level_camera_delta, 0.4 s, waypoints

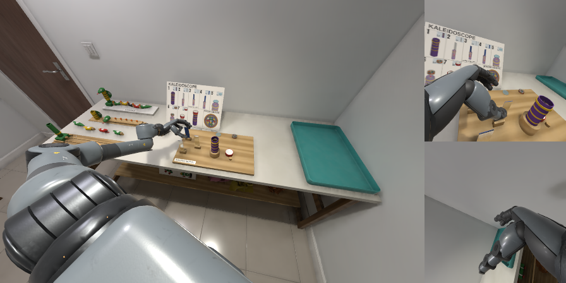R 569 384 -30, -23 -14 96, 96 14 25, 96, tips 17 -13 122, 29 106 123, 6 107 125, -18 107 121. L -145 554 595, 82 57 -6, -17 15 -97, 57, tips 17 -10 124, 27 -84 125, 6 -84 125, -13 -40 67. Base. Head 33 47. Camera 716, 0 73 68, 100 0 0

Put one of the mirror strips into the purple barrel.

R500500500 L508506499500500500474t500487500i499515500m500515500r500500499 B500500500
